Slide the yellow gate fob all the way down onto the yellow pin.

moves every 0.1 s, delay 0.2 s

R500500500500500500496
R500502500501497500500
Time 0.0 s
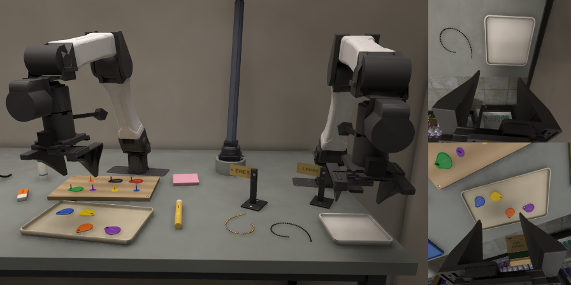C515 R428566426501600503599500484075 L575569402500600501599500484075

R501504501502493501494
R500509502503485502500
R500513503505475503496
R500518505508466504500
R499521506509460505495
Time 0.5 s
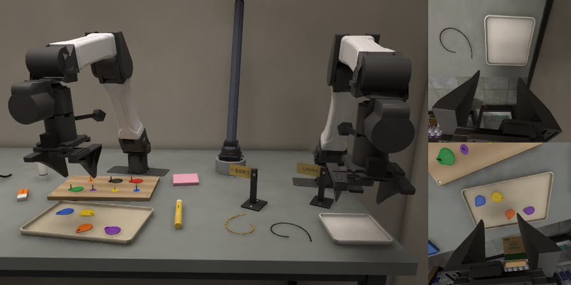C515 R428568426499600504600501495061 L575569402500600501599500484075

R499522506510457505500
R498523506509456505496
R498522505509456505500
R499522505509456506495
R499518504508461505500
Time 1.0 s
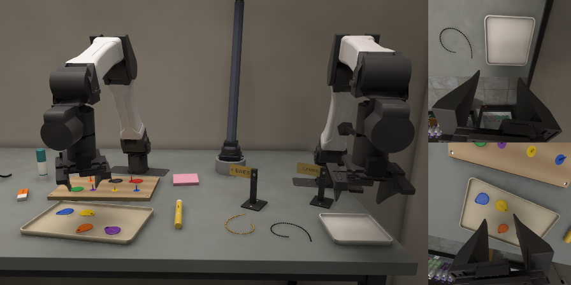C515 R428577429485598513582504558052 L575569402500600501599500484075

R499513503506468504500
R499509502504477503500
R499506502502485502500
R500504501501490501500
R500502501501494501500
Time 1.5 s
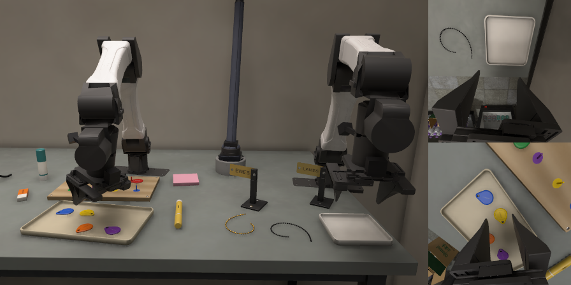C515 R428583430475596513551502586047 L575569402500600501599500484075

R500501500
R500500499500498501500
hold
hold
R500504500500499500495
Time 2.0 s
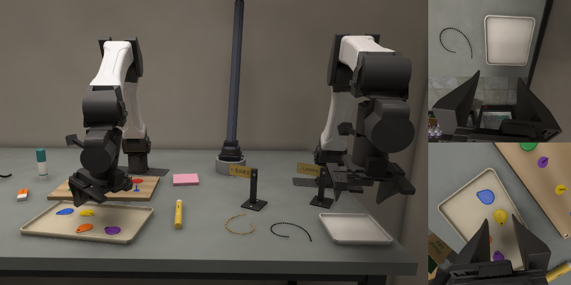C515 R428584430473595513544501590047 L575569402500600501599500484075

R501509500500498500500
R501514500
R500518500501498501500
R500517499
R500514500
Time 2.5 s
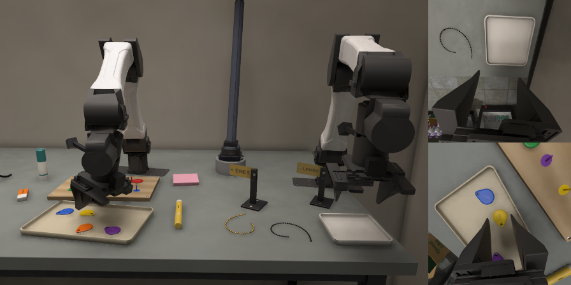C515 R428587430473595512543501590042 L575569402500600501599500484075

R500508500
R500505500
hold
R500503500
hold
hold
R500503499500499500460
R500503500500499500460
R501503500500499500460
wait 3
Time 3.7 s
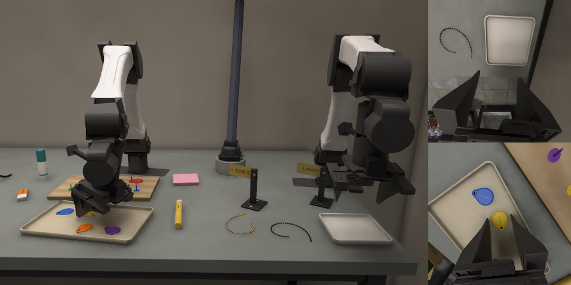C515 R428590430472595512543501590042 L575569402500600501599500484075

R500503500500499500468
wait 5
R501496499
R502487499
R502472503499500500500
R503460510
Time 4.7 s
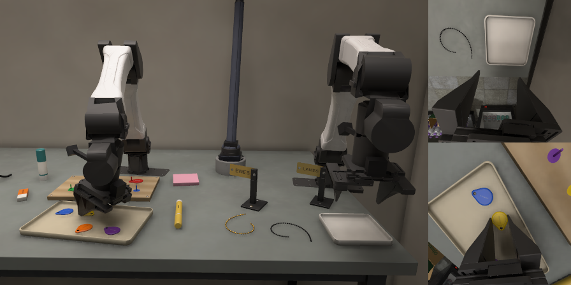C515 R428590430472595512542501591030 L575569402500600501599500484075

R505464529
R507477549
R508491565
R508500568
R506505557501500499500
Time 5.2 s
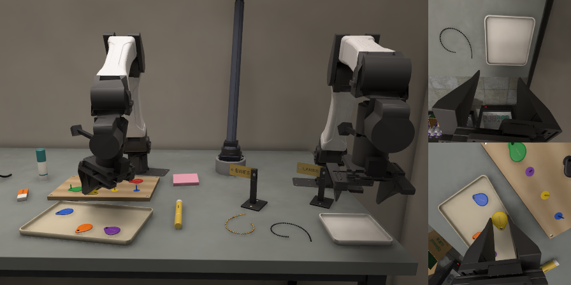C515 R429578438472596511542502591030 L575569402500600501599500484075

R504507543
R502507529
R502507519
R501505511
R501504506
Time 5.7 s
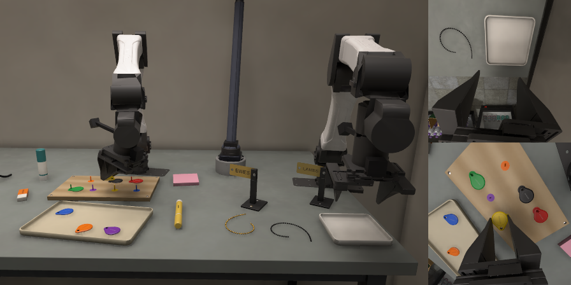C515 R431580460473596512542501591030 L575569402500600501599500484075

hold
R501502502
hold
hold
hold
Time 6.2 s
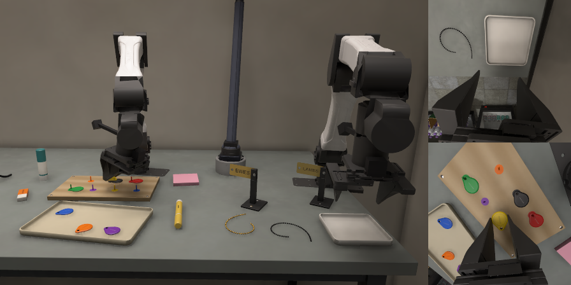C515 R432581463473595512542501591030 L575569402500600501599500484075

R500503500500500500500
R499506500
R499508500
R499510500
R499509500
R499507500
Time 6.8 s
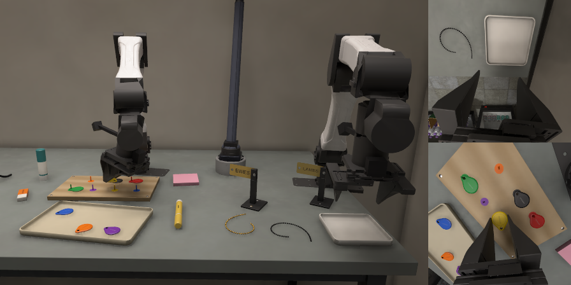C515 R431583463473595512542501591030 L575569402500600501599500484075

R499506500
R499505501
hold
hold
R499502500
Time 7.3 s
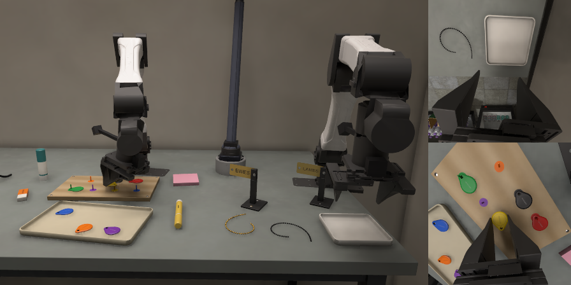C515 R431585463473596512542501591030 L575569402500600501599500484075

hold
hold
R499503501
R499505501
R499508500
R498509500
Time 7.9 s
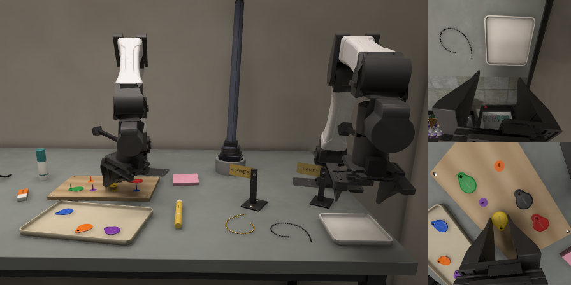C515 R431586463473596512542501591030 L575569402500600501599500484075

R498508500
R499505500
hold
hold
R499503500501500501512
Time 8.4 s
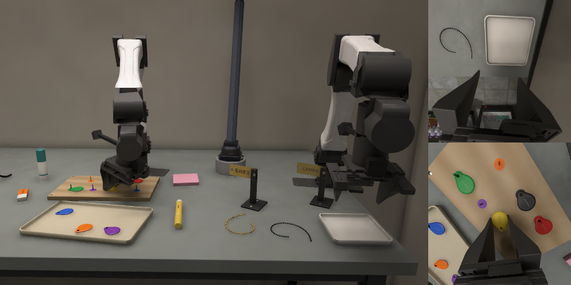C515 R431588463473596512542501591030 L575569402500600501599500484075

hold
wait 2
R500500503
R500493502501501499500
R500483502501501499512
R500472500
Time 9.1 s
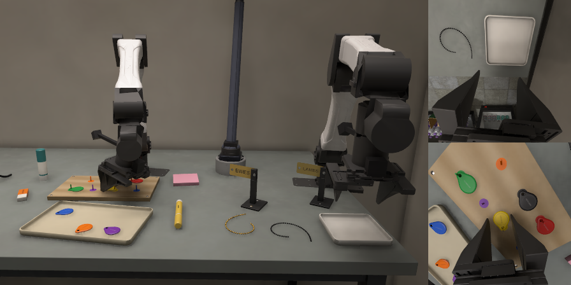C515 R431588462472595511542502591042 L575569402500600501599500484075

R500462499499500500528
R500456500
R500458501
R500466502
R500477502
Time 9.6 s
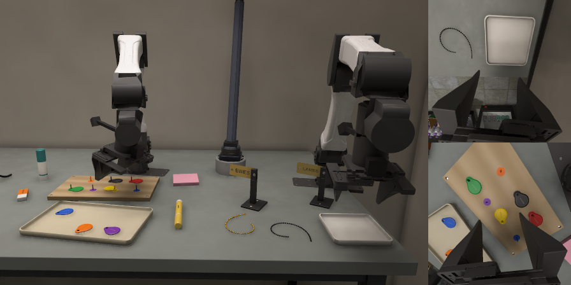C515 R431577462472595512542501591075 L575569402500600501599500484075

hold
R500494500
hold
hold
hold
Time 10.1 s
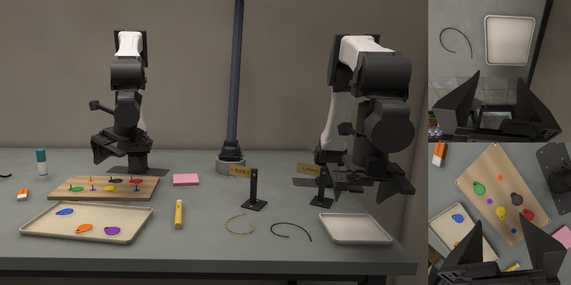C515 R430568463472595513542500591075 L575569402500600501599500484075

hold
hold
hold
hold
hold
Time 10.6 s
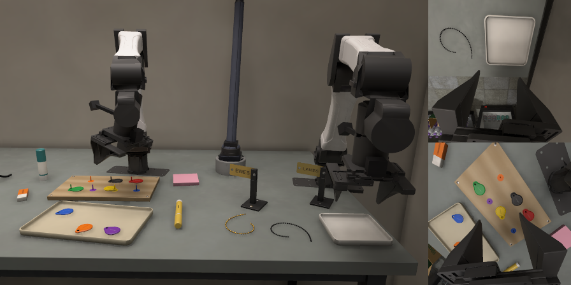C515 R430568463472595513542500591075 L575569402500600501599500484075

hold
hold
hold
hold
hold
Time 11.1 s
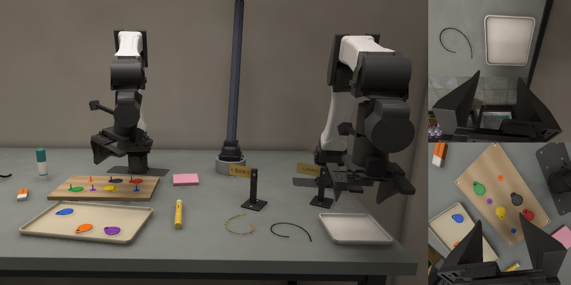C515 R430568463472595513542500591075 L575569402500600501599500484075

done
